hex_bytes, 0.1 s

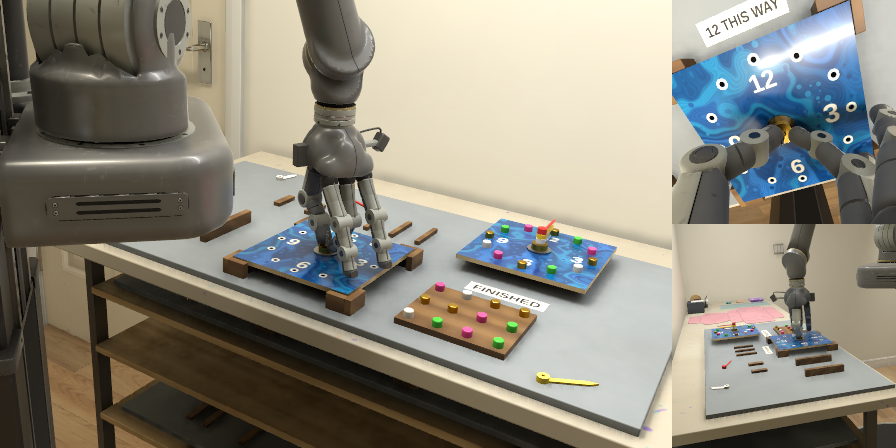R 13 423 1026, 1 100 1, 57 0 -82, 5, tips 0 -13 171, 30 98 175, 0 15 176, -30 98 175. Base. Camera 487, 2 36 93, 100 -6 0

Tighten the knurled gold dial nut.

7FD7FE7F98137F3861FF88007F581180080080080081982D800800800800800800
